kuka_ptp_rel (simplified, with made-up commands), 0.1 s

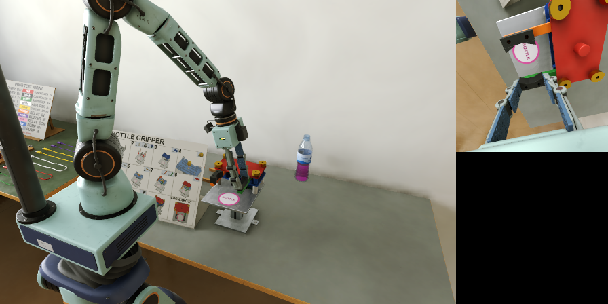R joints 47 7 10 131 -23 35 72, 299 -275 233, 0 -25 -97, 100 -1 0, 49. Torso joints 372. Base. Camera -457 -562 743, 81 35 -46, 40 -92 0

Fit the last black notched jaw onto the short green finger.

GRIP(60.5)
